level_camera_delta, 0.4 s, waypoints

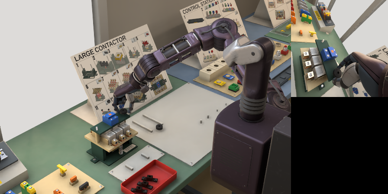R -83 847 1298, 1 100 0, -99 1 16, 15, tips 10 20 104, 14 59 106, 6 37 56, -8 34 50, -18 33 46. Base. Camera 979, 0 52 85, 100 1 0

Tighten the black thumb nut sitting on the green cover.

R499500501500411501497t502504501i499495500m500500506r499500505l500500505 B500500500
